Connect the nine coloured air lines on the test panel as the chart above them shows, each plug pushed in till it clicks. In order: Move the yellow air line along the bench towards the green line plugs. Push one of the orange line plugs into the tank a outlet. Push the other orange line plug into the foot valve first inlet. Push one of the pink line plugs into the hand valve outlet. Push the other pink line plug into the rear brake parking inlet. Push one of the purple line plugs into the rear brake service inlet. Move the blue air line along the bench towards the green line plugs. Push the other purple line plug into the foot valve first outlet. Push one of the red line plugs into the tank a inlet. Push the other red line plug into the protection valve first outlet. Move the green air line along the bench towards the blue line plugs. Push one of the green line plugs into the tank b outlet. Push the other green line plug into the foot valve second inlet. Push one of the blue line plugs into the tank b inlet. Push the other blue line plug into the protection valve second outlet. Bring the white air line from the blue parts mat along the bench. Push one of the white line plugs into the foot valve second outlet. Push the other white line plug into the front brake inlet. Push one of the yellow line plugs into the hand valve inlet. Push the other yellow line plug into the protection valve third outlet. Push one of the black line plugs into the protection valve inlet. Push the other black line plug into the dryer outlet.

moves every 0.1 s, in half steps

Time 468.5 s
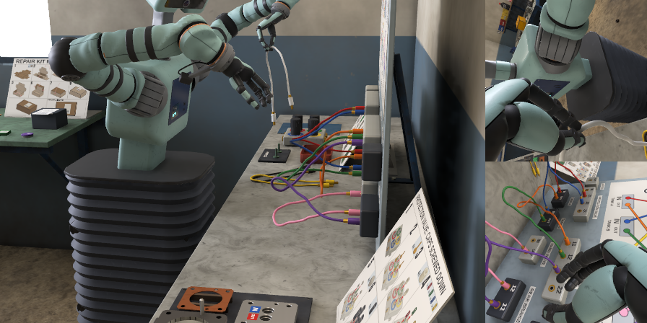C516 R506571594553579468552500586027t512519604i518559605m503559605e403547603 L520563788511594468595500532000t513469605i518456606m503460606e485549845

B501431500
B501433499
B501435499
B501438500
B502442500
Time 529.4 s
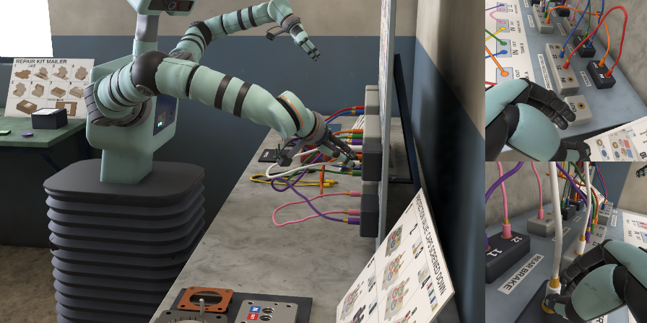C516 R553598575579560493509500600006t516529603i518550605m504543603e453551579 L558571789561579509485500599027t513481605i518441605m503441606e462554824

Rt498515495i499485494m500497499
hold
hold
R497500502t498511497i498488496
R490500503t499504499i499496499m500501500
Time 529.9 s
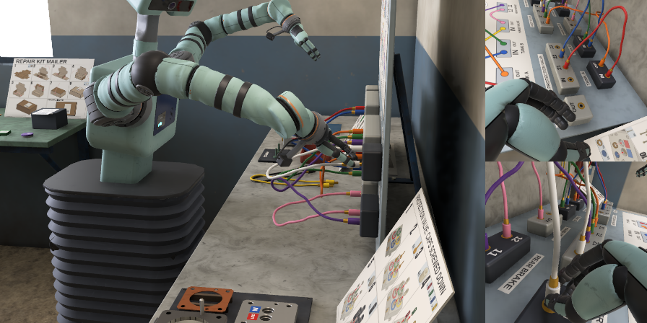C516 R553598575579560493509500600004t516528604i518550605m504541602e452551579 L558571789561579509485500599027t513481605i518441605m503441606e462554824

R486500504502504508500t501500500i500501500
R481500504502508515500t501499500i501502500m500503501
R481500504501508518500t501499499i501502500m500504501
R487500501502508520500t501499499i501502500m500504501
R493502500502510520500t500496500i500505500m500509502
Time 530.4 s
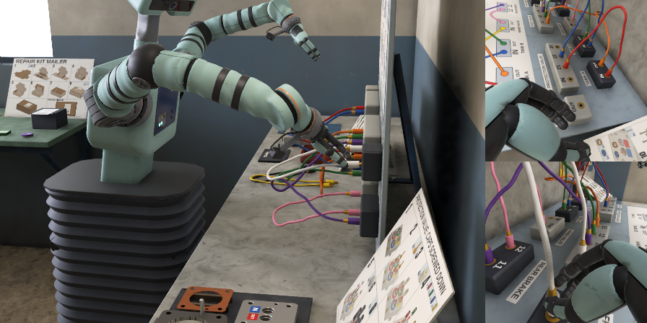C516 R550598576572568490514500599009t516526604i519552606m503544603e451547580 L558571789561579509485500599027t513481605i518441605m503441606e462554824

R496502500503510517500t498496501m500513502
R497500499502506511500i499503500m500513502
Rt497499501m500506501
Rt498500500
hold
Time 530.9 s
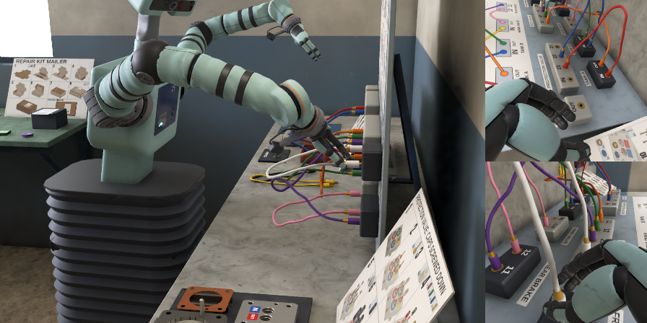C516 R549599576564576487519501598022t513522605i518556605m503558605e452546581 L558571789561579509485500599027t513481605i518441605m503441606e462555824

R496496500t499505500i500497500m500497500
Rt500506500i500494500m500495500
Rt500505500m500495500
Rt500505500i500494500m500495500
Rt500505500i500494500m500495500
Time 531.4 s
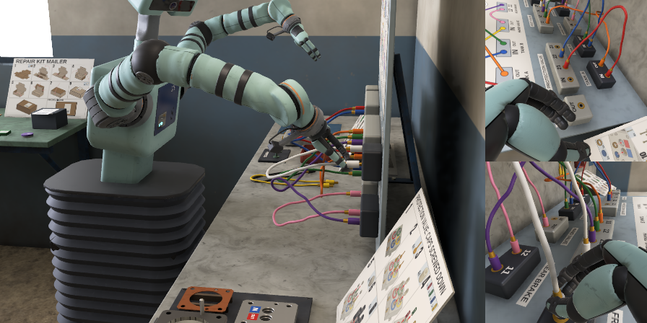C516 R549599576564576487519501598011t513528605i518550606m503552605e452546581 L558571789561579509485500599027t513481605i518441605m503441606e462554824

Rt500505500i500494500m500495500
Rt500501500i500493500m500499500
Rt500505498i499496498m500499499
Rt501511496i499494497m500497498
Rt501516495i499490496m500494498
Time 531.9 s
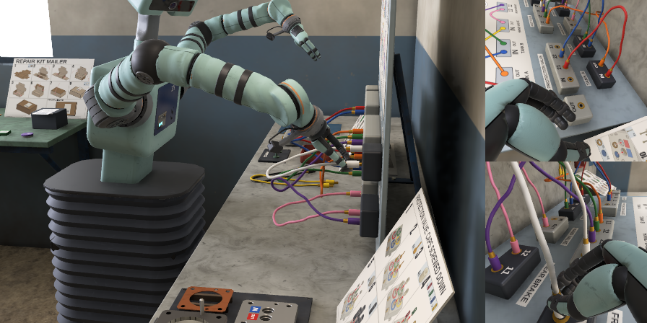C516 R549599576564576487519501598006t513530605i518547606m503550605e452546581 L558571789561579509485500599027t513481605i518441605m503441606e462554824

Rt501512496i499491497
Rm500495499
Ri499492497
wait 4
R499498498
hold
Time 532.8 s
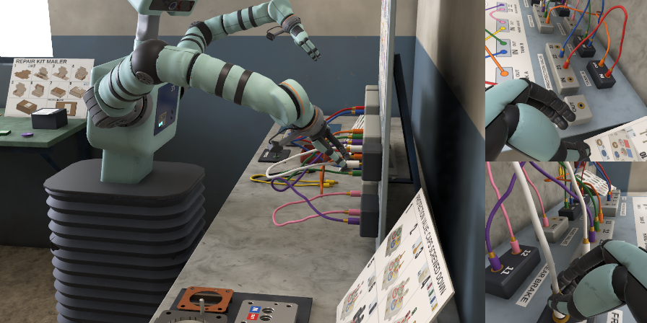C516 R549599576564576487519501598005t513530605i518546606m503549606e452546581 L558571789561579509485500599027t513481605i518441605m503441606e462554824

Rt501513496i499491497m501495498
Rt501514495i499490496
Rt501516495m501494498
Ri498489496
R500496500i498490496
R502494499m500494497
R505494497
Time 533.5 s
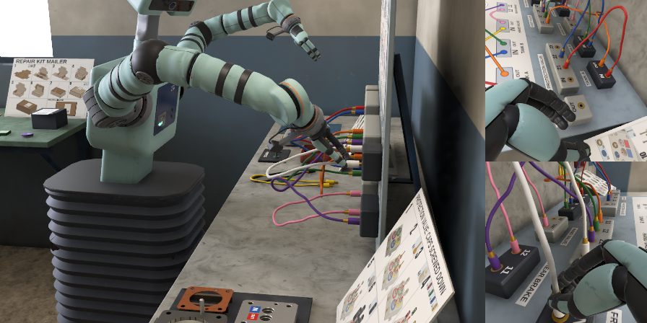C516 R549599576564576487519501598004t513531605i518546606m504549606e453546582 L557571789561579509485500599027t513481605i518441605m503441606e462554824

R510498497
R511498496
R513498495
R513500495
R513502495
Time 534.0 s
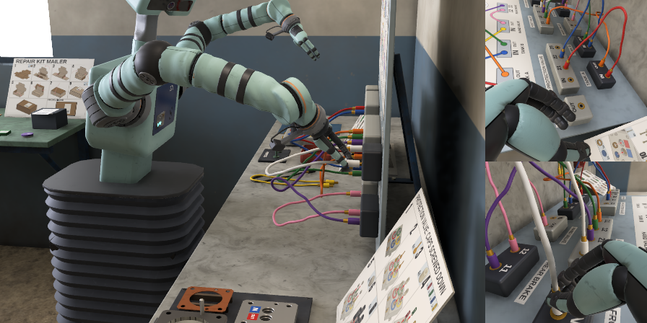C516 R550598576564576487519500598004t515531605i518547606m504549605e455547583 L557571789561579509485500599027t513481605i518441605m503441606e463554824

R513502495
R514500492
R512500493
R509500495
R510500494502500499500
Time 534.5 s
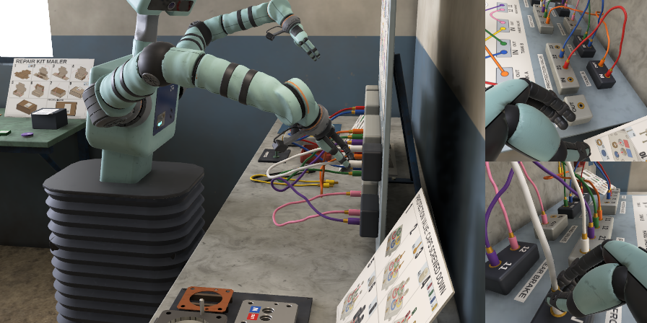C516 R551599575564576487519501598004t516531605i518547606m503549605e456547583 L557571789561579509485500599027t513481605i518441605m503441606e463554824

hold
hold
hold
R505500497
R500500500
R496498500
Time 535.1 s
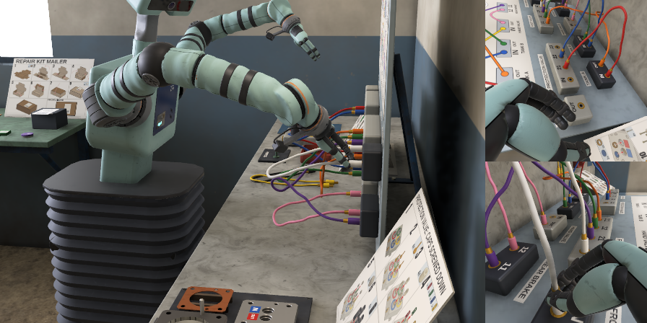C516 R551599575564576488519500598004t516531605i518547606m503549605e456547583 L557571789561579509485500599027t513481605i518441605m503441606e463554824

R492498502
hold
Rt499513495i499489496
Rt499511496i499490496m500495498
hold
